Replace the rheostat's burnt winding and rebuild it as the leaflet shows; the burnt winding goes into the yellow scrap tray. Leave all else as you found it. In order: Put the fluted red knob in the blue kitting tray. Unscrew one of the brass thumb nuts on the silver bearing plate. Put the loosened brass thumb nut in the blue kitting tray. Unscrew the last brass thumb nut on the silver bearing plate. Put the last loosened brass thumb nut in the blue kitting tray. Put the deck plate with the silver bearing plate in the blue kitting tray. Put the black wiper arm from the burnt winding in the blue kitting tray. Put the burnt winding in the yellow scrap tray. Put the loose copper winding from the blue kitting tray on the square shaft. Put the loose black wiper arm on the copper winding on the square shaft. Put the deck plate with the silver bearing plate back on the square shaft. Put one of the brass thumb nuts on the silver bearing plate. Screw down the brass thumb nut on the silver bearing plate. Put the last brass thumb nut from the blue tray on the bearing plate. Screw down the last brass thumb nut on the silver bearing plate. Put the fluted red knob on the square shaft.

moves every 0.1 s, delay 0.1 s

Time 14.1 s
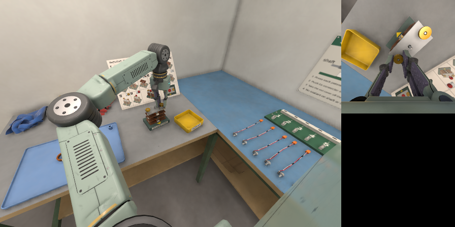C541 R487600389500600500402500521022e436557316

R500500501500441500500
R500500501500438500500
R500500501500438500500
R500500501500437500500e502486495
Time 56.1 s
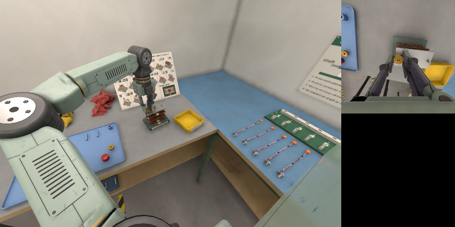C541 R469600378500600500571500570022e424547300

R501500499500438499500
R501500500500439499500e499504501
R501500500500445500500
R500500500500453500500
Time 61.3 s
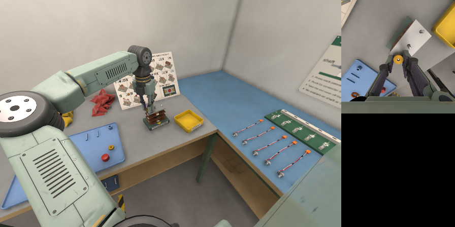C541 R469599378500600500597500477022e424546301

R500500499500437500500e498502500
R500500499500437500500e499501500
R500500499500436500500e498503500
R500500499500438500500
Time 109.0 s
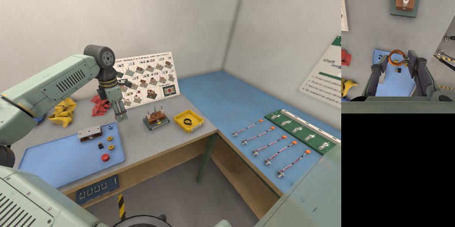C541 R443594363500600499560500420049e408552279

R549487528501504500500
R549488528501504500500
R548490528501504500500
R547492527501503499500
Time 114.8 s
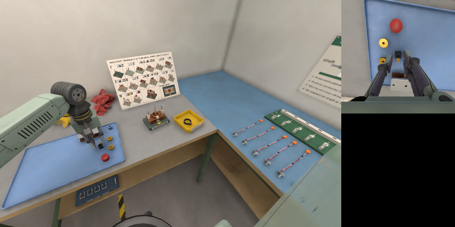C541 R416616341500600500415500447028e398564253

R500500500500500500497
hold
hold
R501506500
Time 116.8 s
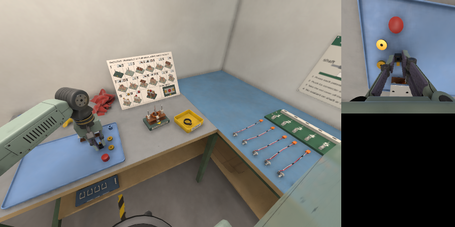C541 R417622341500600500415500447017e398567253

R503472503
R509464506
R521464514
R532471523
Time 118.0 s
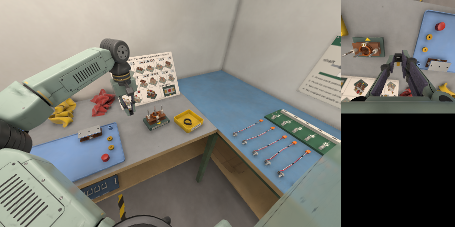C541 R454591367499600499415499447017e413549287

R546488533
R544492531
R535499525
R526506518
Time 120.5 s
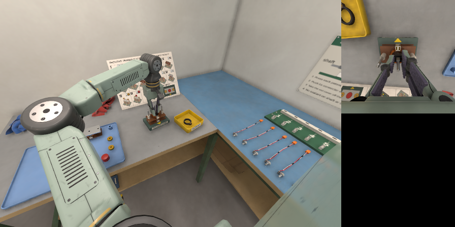C541 R478609383500600500415500448017e428556309

hold
hold
hold
R500500500500500500514
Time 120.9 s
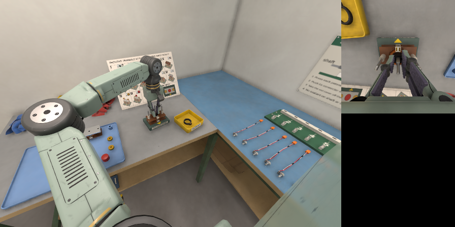C541 R478610383500600500415500448017e427557309

R500500500500500500508
hold
hold
hold
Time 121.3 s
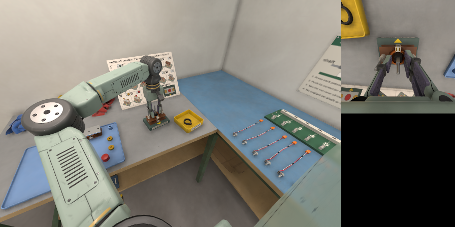C541 R478610383500600500415500448031e427557309

hold
hold
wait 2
R500493500
R500485500
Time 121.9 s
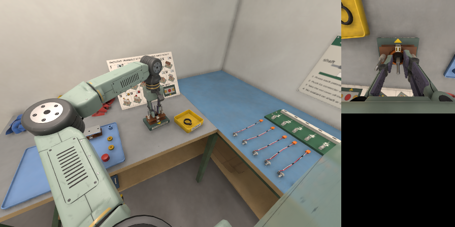C541 R478609383500600500415500448026e427556309

R501471500
R500461500
R497459499
R492466497500500500505
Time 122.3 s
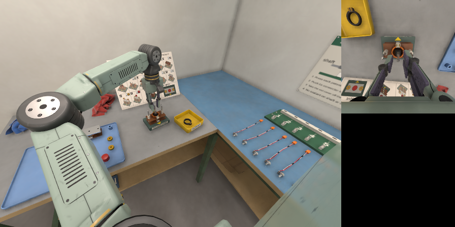C541 R478597383500600500415500448026e429552309

R479481493500501500500e493489487
R466493489500502500511
R454501485
R449504484500502500515
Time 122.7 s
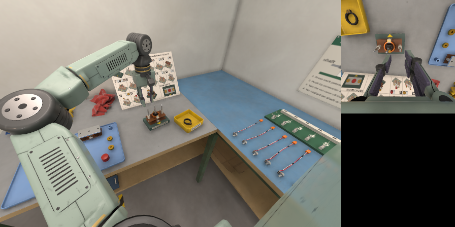C541 R468590380500600501414500449037e426547304

R446507482
R447509482499502500521
R447512482499502500500
R446514482499502500517
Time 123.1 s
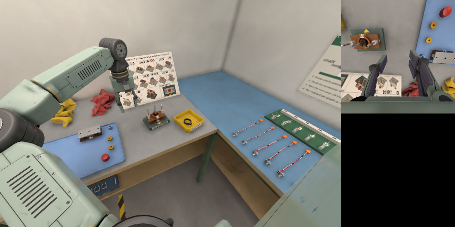C541 R445593373500600500413500451060e415550292

R448515483500502500500
R446516483500502500520
R447516483500502500500
R447516482500502501517
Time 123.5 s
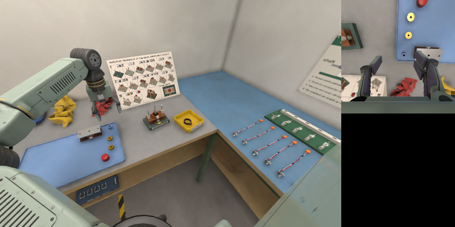C541 R423599366501600500411501454084e407555280

R448516483500502501500
R451516484500502501520
R463521488
R476525491499501500509
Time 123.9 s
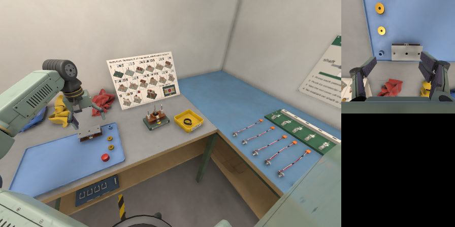C541 R402606360500600501410500457107e403560271

R490524497
R497519499
R500510500
R500503500
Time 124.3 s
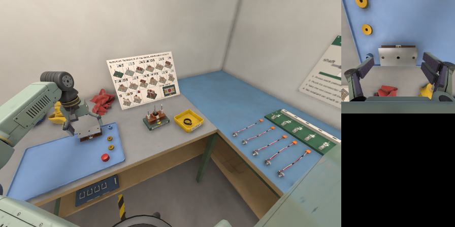C541 R398615358501600500409500457112e401565269

hold
hold
R500506500
R500512500
R500520500
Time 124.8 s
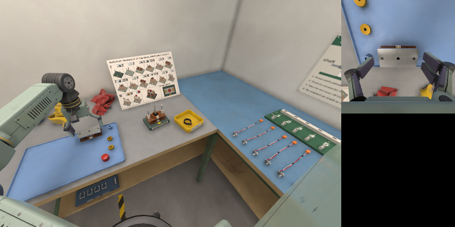C541 R398617359500600500410500457112e401565269

R500523500
R500519500
R500512500
hold
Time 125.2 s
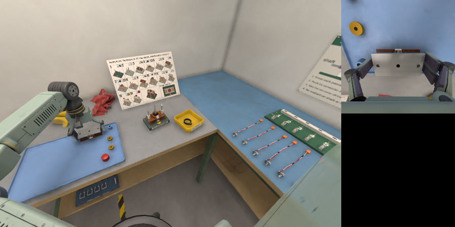C541 R398625359500600500410500457112e400570269

hold
R500500500
R500500500501500500460
R500500500501500500460
R500500500500500500460
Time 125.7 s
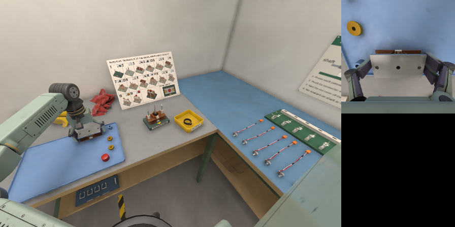C541 R398626358500600500410500457112e400570268

R501500500500500500460
R500500500500500500460
R500500500500500500490
R500500500500500500490
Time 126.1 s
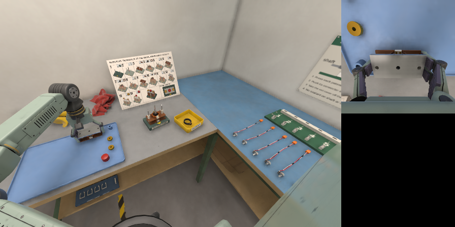C541 R398626358500600500410500457097e400570268

R500500500500500500490
hold
hold
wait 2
R500496500
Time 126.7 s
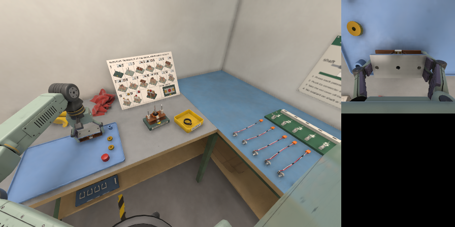C541 R398626358500600500410500457097e400570268

R500490500
R501479501
R504471501
R513469504
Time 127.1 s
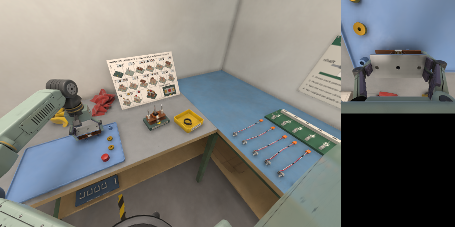C541 R398620359500600500410500457097e400568268

R523472507500499500500
R535475512500498500500
R543477515500498500500
R548479516499498500500
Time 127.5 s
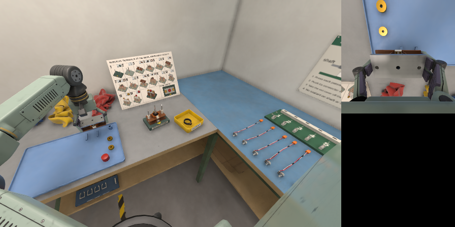C541 R410609362500600501410500456097e402562271

R549479516500498500500
R550478517500498500500
R548478516
R549479516500498499500
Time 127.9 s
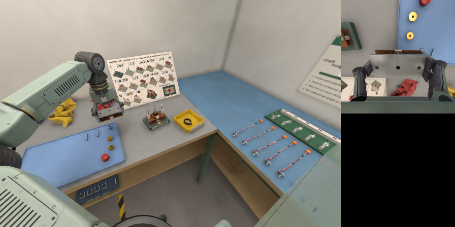C541 R430600368499600500412499453097e407556281

R549480516
R549483517500498500500
R551486517500498500500
R553492517500498500500
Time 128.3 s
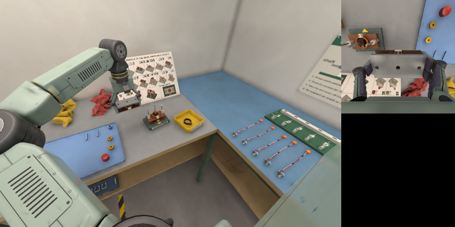C541 R450593375499600500413499451097e415551292

R552496517501498499500
R547499516501498499500
R540501513
R530506510500499500500
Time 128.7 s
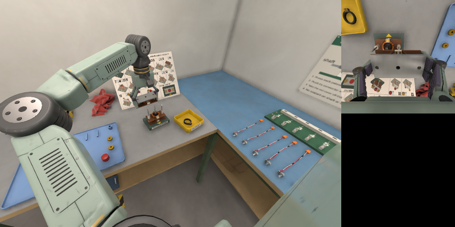C541 R471591381500600500415500448097e425549303

R518512506
R509514503
R503512501
R500506500
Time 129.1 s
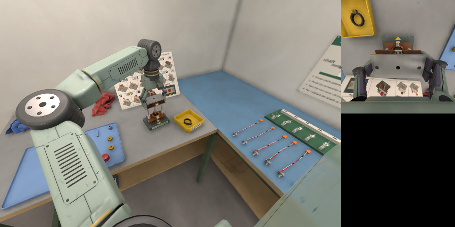C541 R478596383500600500415500448097e430550309

hold
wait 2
R500501500
R500503500500499500500
R500504500
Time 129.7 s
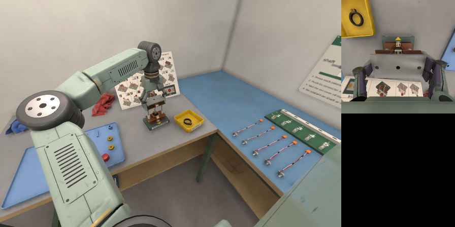C541 R478597383500600500415500447097e429551309

R500505500
R500505500
R500505500e499499499
R500505500
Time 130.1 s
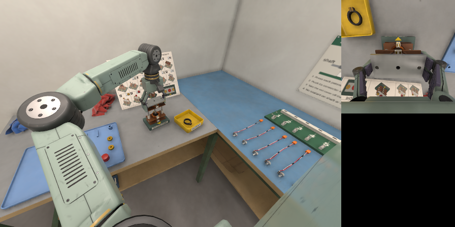C541 R478600383500600500415500447097e429552309

R500505499
R500506500
R500505500
R500505500
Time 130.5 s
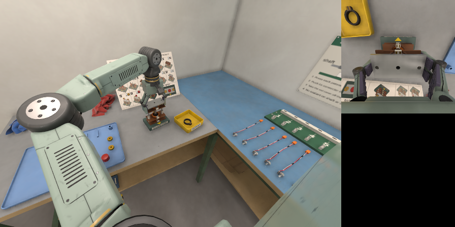C541 R478602383500600500415500447097e429553309

R500505500
R500505500
R500505500
R500505500
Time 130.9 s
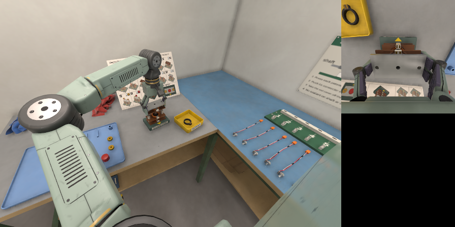C541 R478605383500600500415500447097e428554309

R500505500
R500505500
R500505500
R500505500
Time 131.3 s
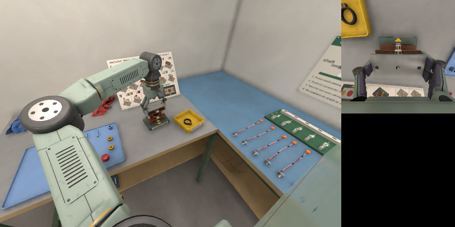C541 R478607383500600500415500447097e428555309

R500505500
R500505500
R500505500
R500505500
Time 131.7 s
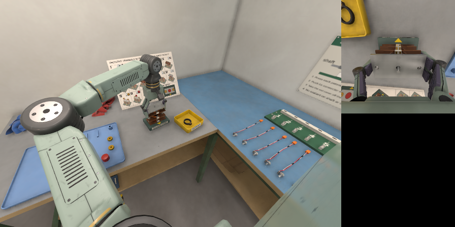C541 R478609383500600500415500447097e427556309

R500505500
hold
R500501500
hold
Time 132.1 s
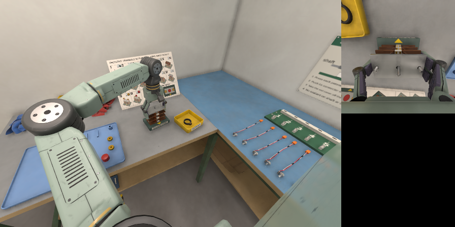C541 R478611383500600500415500447097e427557309

hold
R500500500500500500514
R500500500500500500513
hold
hold
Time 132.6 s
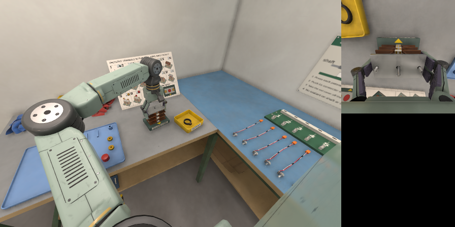C541 R478611383500600500415500447103e427557309

hold
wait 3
R500494500
R500485500
R500472499
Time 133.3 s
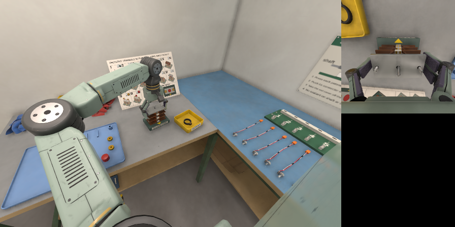C541 R478611383500600500415500447110e427557309

R499463499
R496461497500496500500
R490466494500490500497
R479479488500480500500
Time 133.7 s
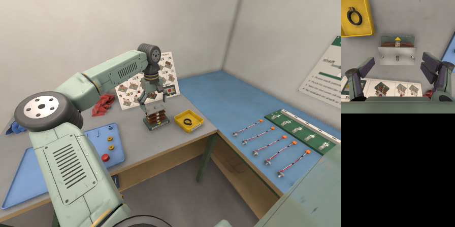C541 R477597383500600500416500445110e429550308

R469491482500471500488
R463498479500465500500
R461501477500462500481
R460504476499461500500
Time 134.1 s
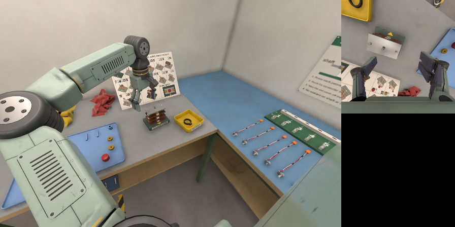C541 R466591377500600501442500418097e423546299

R460508476499462499483
R460514476500461499500e480502466
R460518476500461500479e480507467
R460522476499462500500e479518470
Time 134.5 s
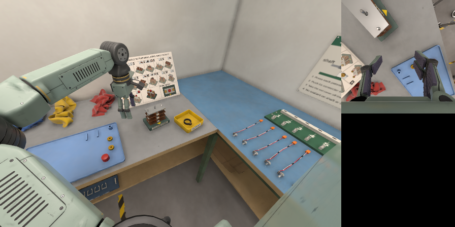C541 R449595367500600501496501400075e413544284

R460524477499462500483e482516470
R459525477500461500500e485511468
R463524478500464501481
R471528482500472500500
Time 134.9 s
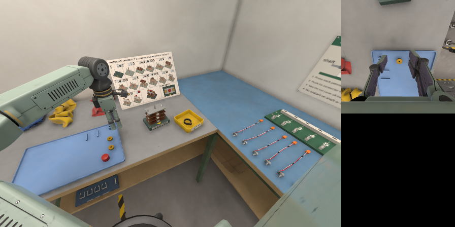C541 R430606356500600500555500417047e404551268

R481530489500482500491
R491527495500491500500
R497519498
R500509499
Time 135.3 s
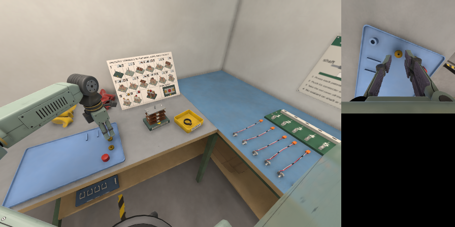C541 R423616352500600500573500431034e403554264

R500503500
hold
hold
R500507500
